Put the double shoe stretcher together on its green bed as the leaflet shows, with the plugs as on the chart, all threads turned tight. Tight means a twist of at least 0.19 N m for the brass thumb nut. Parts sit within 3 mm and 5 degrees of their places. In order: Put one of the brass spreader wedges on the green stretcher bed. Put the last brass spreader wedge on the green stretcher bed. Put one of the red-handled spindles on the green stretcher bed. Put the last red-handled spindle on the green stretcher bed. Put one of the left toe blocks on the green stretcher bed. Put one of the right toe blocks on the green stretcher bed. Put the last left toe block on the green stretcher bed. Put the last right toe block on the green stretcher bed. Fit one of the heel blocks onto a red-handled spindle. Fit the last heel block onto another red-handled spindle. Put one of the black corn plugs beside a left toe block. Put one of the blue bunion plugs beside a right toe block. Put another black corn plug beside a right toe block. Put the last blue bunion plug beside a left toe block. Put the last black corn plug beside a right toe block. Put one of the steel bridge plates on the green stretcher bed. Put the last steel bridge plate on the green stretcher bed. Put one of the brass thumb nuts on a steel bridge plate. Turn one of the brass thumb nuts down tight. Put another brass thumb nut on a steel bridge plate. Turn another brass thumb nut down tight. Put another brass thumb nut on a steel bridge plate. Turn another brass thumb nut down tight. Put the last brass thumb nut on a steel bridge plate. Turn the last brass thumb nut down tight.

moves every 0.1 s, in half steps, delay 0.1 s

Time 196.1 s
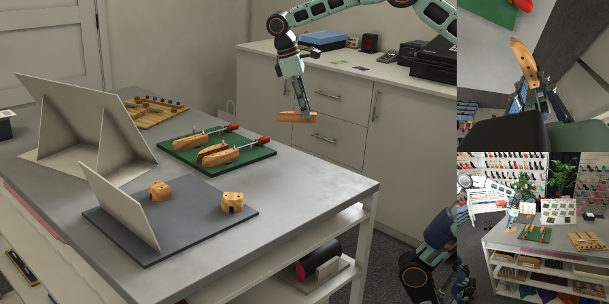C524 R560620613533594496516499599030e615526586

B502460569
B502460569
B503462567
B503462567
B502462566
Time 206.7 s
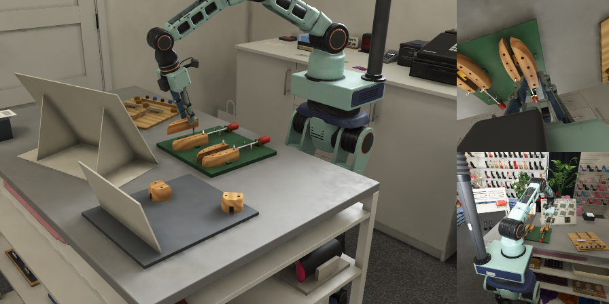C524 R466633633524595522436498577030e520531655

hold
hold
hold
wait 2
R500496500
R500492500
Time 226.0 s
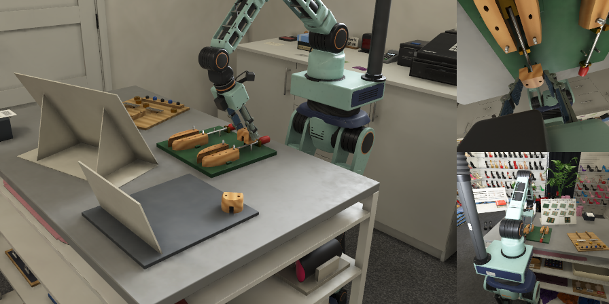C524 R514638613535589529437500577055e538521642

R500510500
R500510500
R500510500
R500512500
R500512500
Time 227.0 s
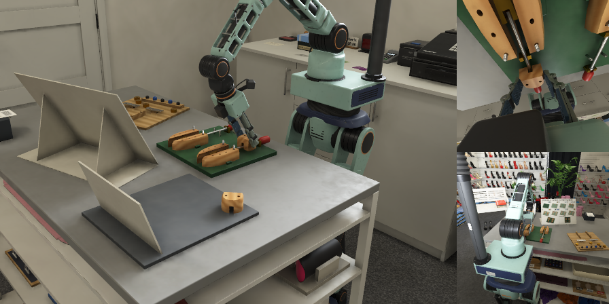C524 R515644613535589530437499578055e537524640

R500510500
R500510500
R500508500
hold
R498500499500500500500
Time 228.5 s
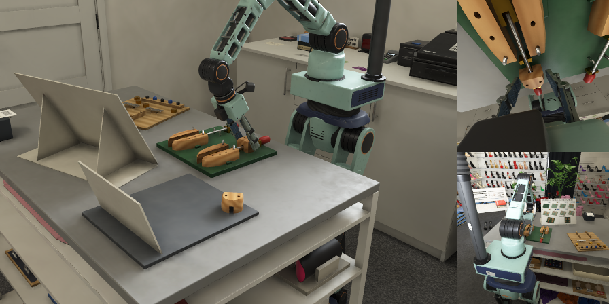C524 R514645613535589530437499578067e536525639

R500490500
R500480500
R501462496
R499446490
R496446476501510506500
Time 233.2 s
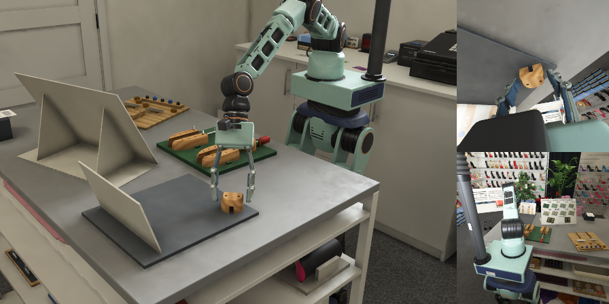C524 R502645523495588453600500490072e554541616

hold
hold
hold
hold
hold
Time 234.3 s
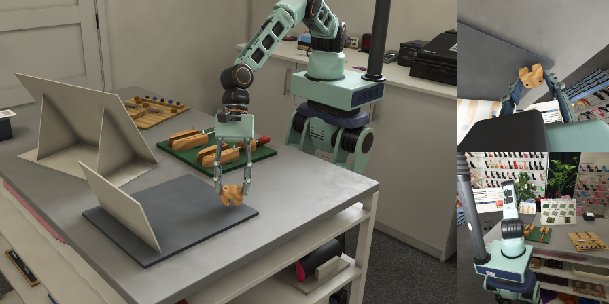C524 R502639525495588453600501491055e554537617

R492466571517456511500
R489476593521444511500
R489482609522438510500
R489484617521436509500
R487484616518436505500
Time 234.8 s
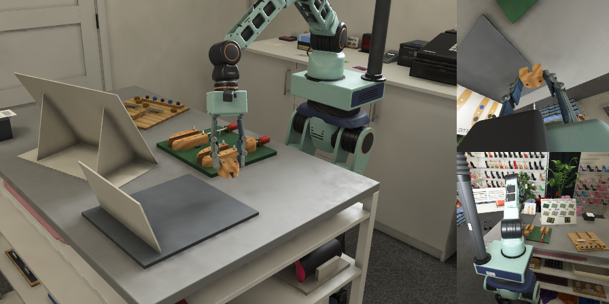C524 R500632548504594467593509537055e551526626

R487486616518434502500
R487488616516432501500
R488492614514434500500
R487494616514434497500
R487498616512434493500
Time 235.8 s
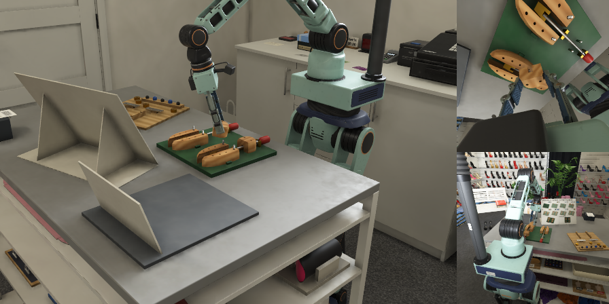C524 R492629610526596509495492600055e538517646

R486512610504438479500
R489512598503442478500
R491512580503448478500
R492512559502460482500
R495518544500474488500
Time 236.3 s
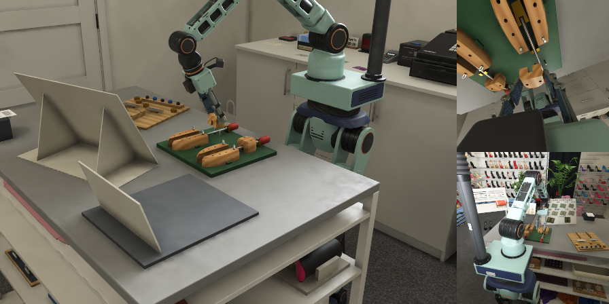C524 R490632635534590526447495584055e530520653

R496522536501490496500
R499520521
R500516507
R500508500
R498502499
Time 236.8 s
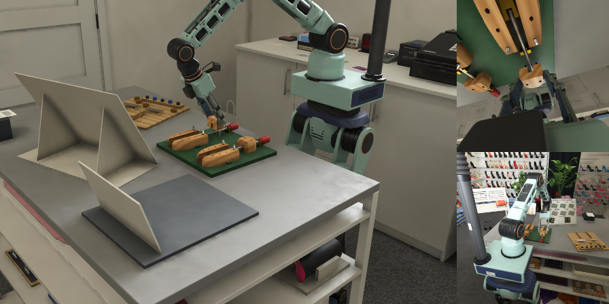C524 R489637643536588531437498578055e527523654

hold
R500500500
hold
R500500500
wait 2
R500502500500498500500
R502504504
R502506504502498501500
R501506503
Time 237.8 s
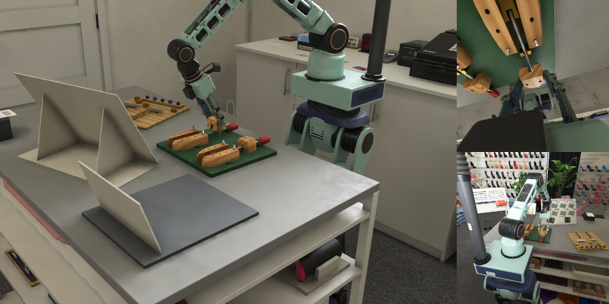C524 R489638643535588531436498577055e527523654

R500506500
R500508500
R500510500
R500512500
R500512500
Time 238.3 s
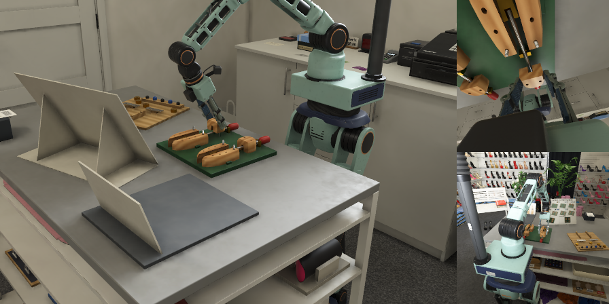C524 R489640643535588532436497577055e526524653

R500510500
R500510500
R500510500
R500510500
R500510500
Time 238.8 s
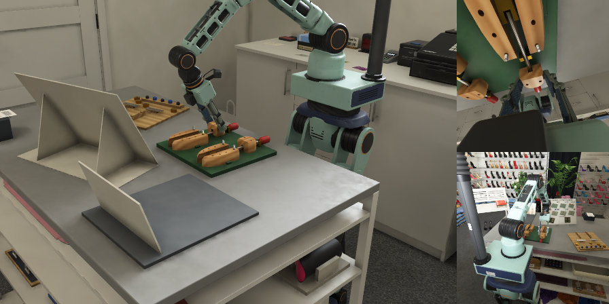C524 R489643644535588532436497577055e525526653

R500510500
R500510500
R498508499
hold
hold
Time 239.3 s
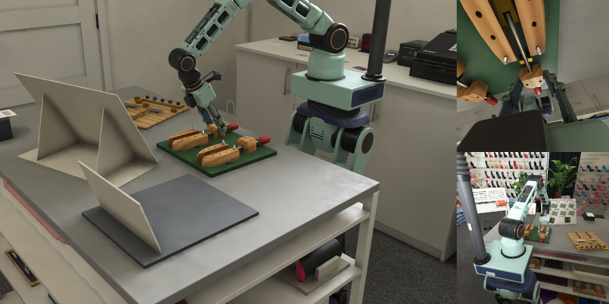C524 R489645644535588532436498577055e524527653

R498500499
hold
hold
hold
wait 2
R500502500500500500512
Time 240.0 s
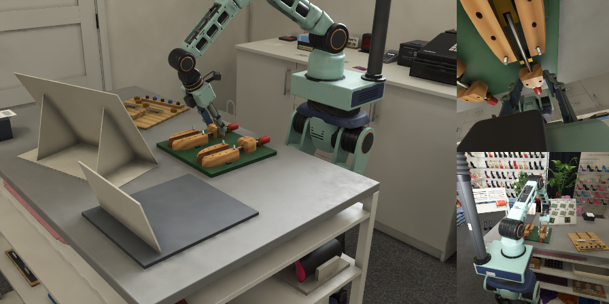C524 R489645643535588532436497577055e525527653

hold
hold
hold
R500492500
R500482500
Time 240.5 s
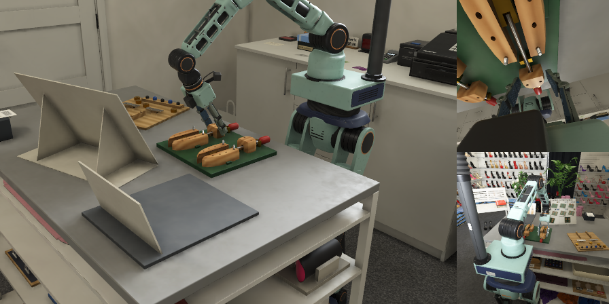C524 R489645643535588532436497577067e524527653

R501466503
R497448508
R488444526499506504500
R473456552500516512500
R460472579500526519461
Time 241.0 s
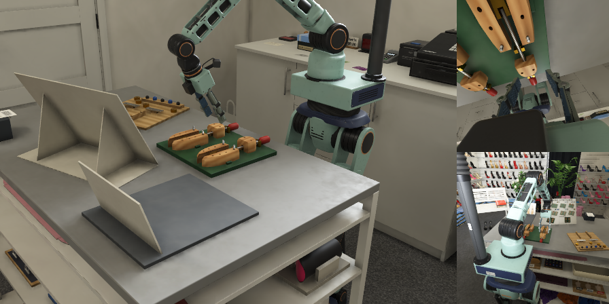C524 R488635646534589531437496578067e528521656

R452488595497532522500
R450496603497534522500
R445500610497536522500
R447500607496534521500
R447498607496534521500
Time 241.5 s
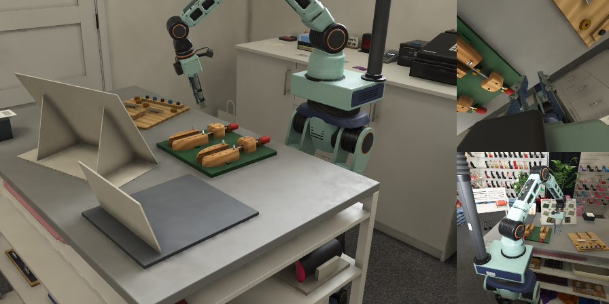C524 R473631675522595519468488594028e529513669

R447498607496536521500
R446498605494536520500
R445498603492536519500
R446498605491536518500
R451502597489534517500
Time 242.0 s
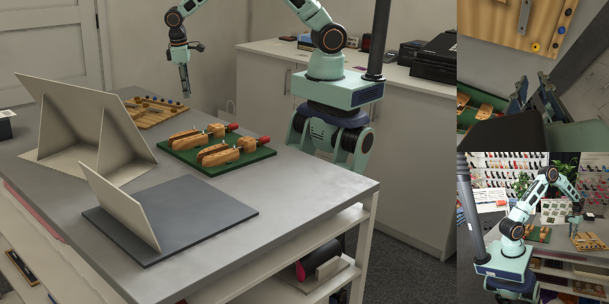C524 R459630704509599508503492600028e526513684

R457504584490532515500
R466508566492526512500
R476516549496516507500
R483518530499508504500
R492518512501502503500
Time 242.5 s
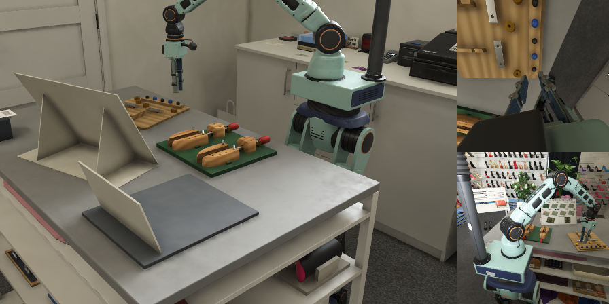C524 R449633723501600499527500596028e521518697

R498512503
hold
R500502500
hold
hold
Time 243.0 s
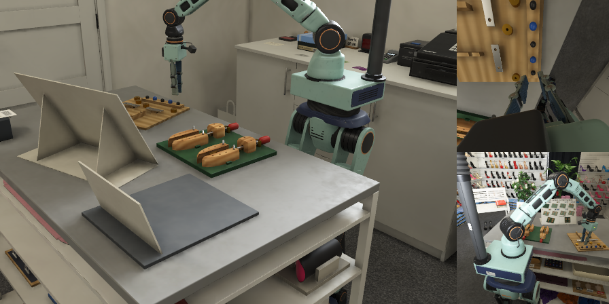C524 R449635724500600500527500596028e520520698

hold
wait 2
R503510499
R504520501502500501500
R503528499
R501530498
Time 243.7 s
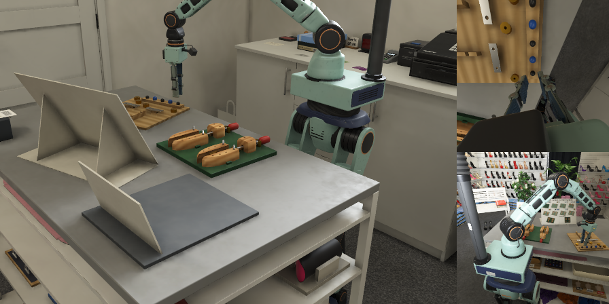C524 R449638724499600500527500596028e520520698

R503534499
R502532501
R500524500
R500516500
hold
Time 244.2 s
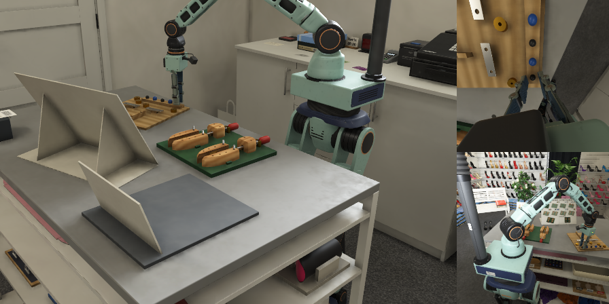C524 R449646724499600500527500596028e517524699

hold
hold
R500500500500500500479
hold
hold
hold
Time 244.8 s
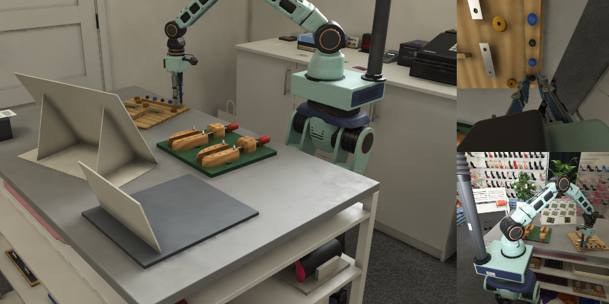C524 R449646724499600500527500596020e517524699

hold
hold
hold
hold
R500490500
R501476498
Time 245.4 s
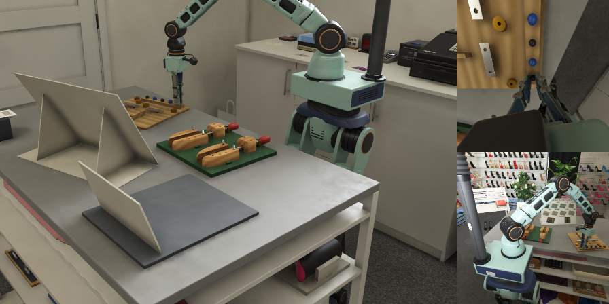C524 R449646724499600500527500596014e517524699

R502458489
R507448474500498500500
R518456447501490498500
R526472419501480498500
R532486399501476498500
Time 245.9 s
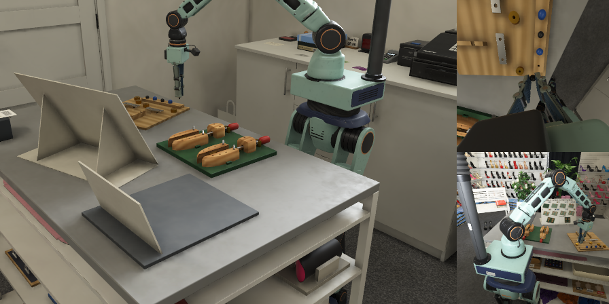C524 R452635715499600501522500598014e522517695

R536494392499478497500
R537498388498478499500
R536496385498476499500
R536496385500476500500
R538498386501478498500
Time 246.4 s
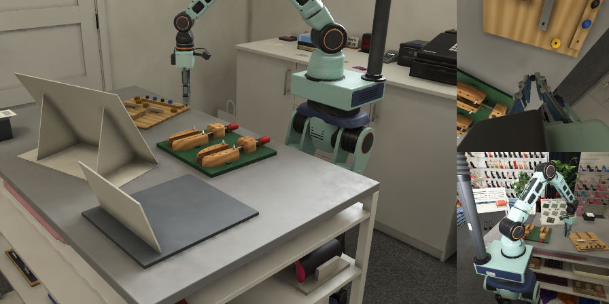C524 R462633685499600500500500600014e530509683

R538498386499478497500
R536496390498478499500
R535496387498476499500
R536496390498478499500
R537498388498478499500
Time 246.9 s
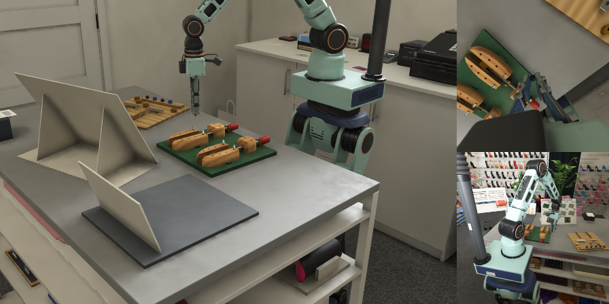C524 R472633654500600500478500598014e537506671

R537498388500478500500
R535496387500476500500
R535496387498476499500
R535496387498476499500
R537498388498478499500
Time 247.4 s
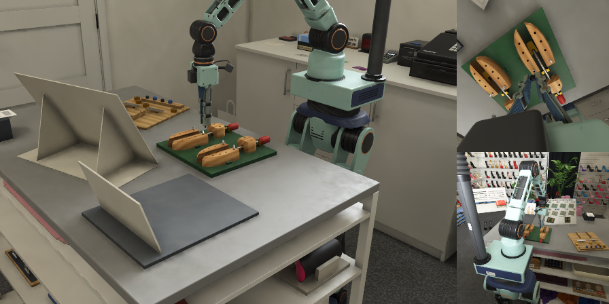C524 R482632623500600500457500590014e541507659

R536498390497478501500
R534498393497478501500
R529500407500480500500
R525504421500482500500
R520512437497486501500
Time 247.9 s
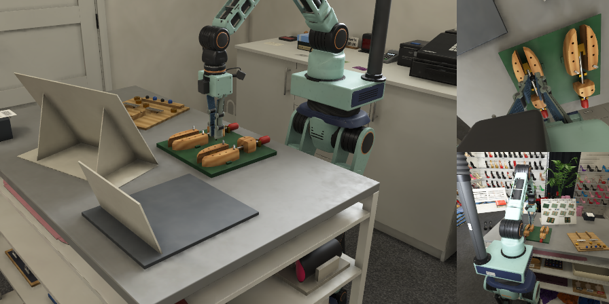C524 R490631597501600500442500581014e543512647

R514518457
R505518477
R503514492
R500508500500500500500
hold
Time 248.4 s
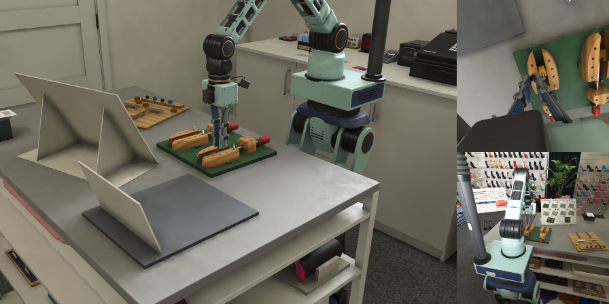C524 R494636587500600499437501577014e543517642

hold
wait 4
R498504499
R498508499
R498510499499500502500
R500510500
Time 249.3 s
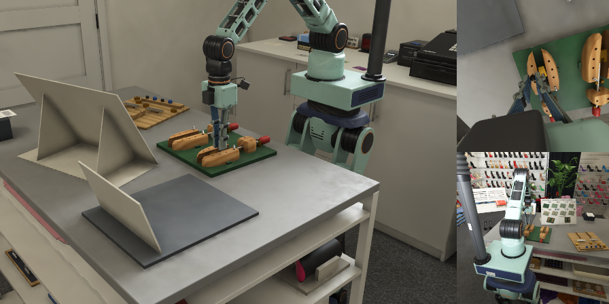C524 R493637587500600500437501577014e543517641

R502510501
R500510500
R500510500
R500510500
R500508500
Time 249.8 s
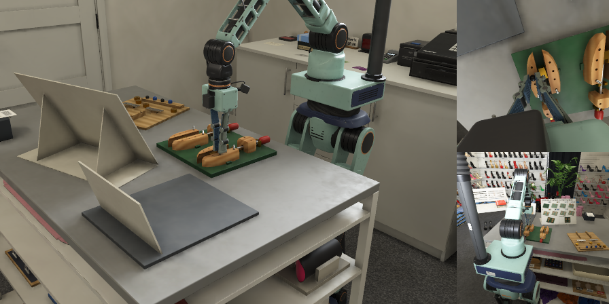C524 R493639587500600499437500577014e542518640

R500508500
R500508500
R500506500
hold
hold
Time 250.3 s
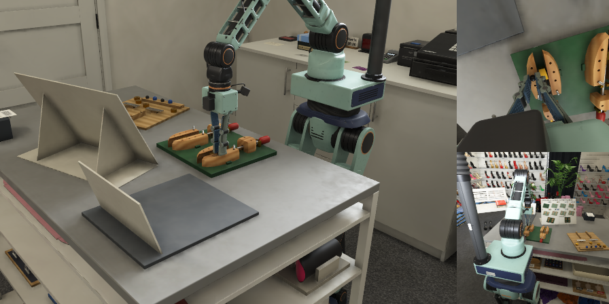C524 R493641587499600499437500577014e542519640

R500500500
hold
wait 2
R500500500500500500510
hold
hold
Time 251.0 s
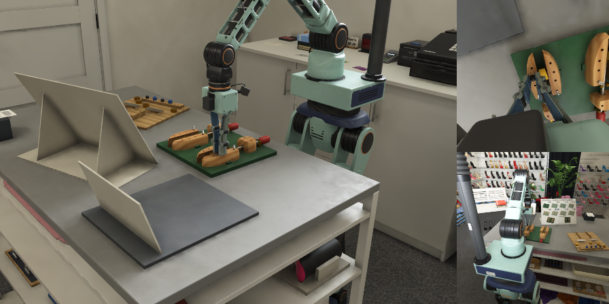C524 R493641587500600499437500577016e542519640

hold
R500498500
R500488500
R498474506
R494456517
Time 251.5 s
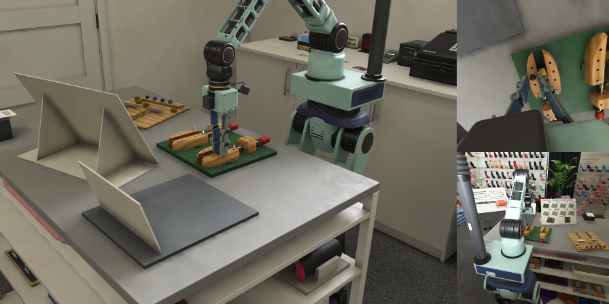C524 R493639587500600499437500577024e542518640

R485452538500504500500
R474464569500514500500
R466482592500520500507
R459492607501522498500
R458498613501524498500
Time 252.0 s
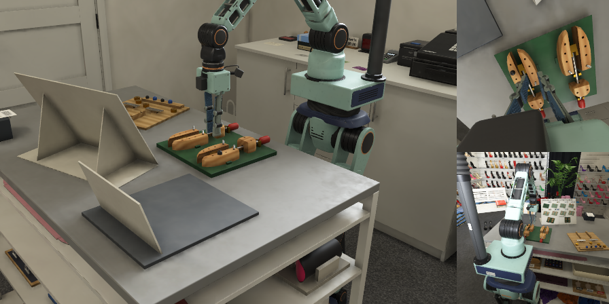C524 R487630604499600499445500584030e544510650

R456500615501522498500
R456500615501522498500
R458498613500522500500
R456500615502522501500
R456498615502522501500
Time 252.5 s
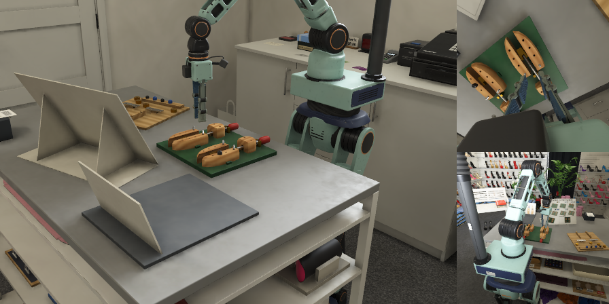C524 R475630636500600499465501593031e540506663

R455500616501524498500
R456500615501524498500
R456500615502522501500
R456498612502522501500
R455498616500522500500
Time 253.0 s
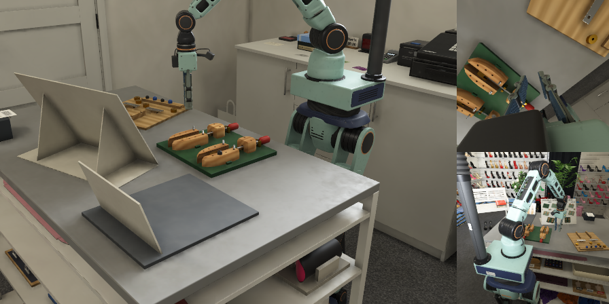C524 R463629667500600500486500599031e534507674

R456500615500522500500
R458500613502522501500
R456500615502522501500
R456500612500522500500
R456500612502522501500
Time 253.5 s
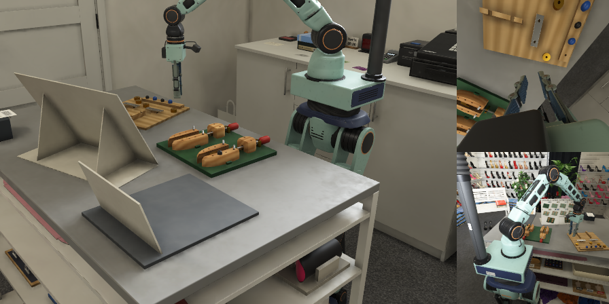C524 R451629699500600500507500600031e526512686

R459500607502522501500
R464502591502520501500
R470508579502518501500
R477516561500512500500
R484520542500506500500
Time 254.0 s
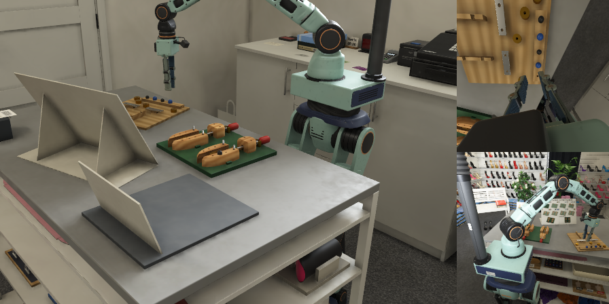C524 R441630725501600500525500597031e517523698

R492518519
R498512503
R500508500501500503500
hold
hold
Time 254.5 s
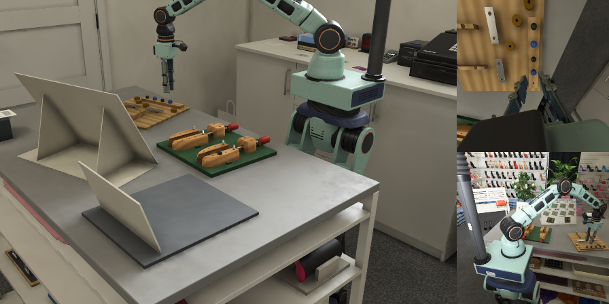C524 R440634729500600500527500596031e515527701

hold
hold
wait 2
R502510501
R504520501
R504530501502500501500
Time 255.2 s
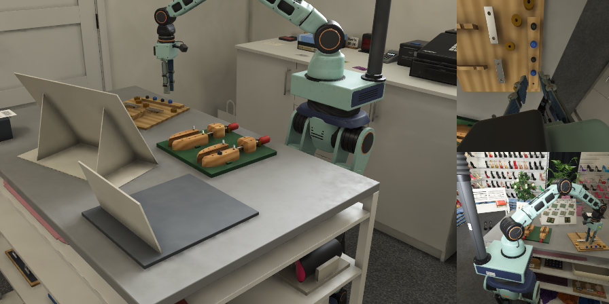C524 R440635729500600500527500596031e515527701

R504536501
R502536501
R500532500
R500526500
R500516500
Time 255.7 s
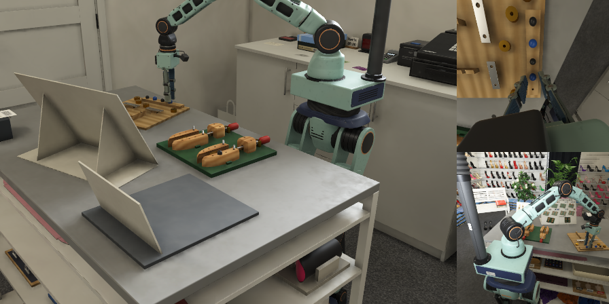C524 R441644729499600501527499596031e513530701

R502508501
hold
R500500500
R500500500500500500478
hold
hold
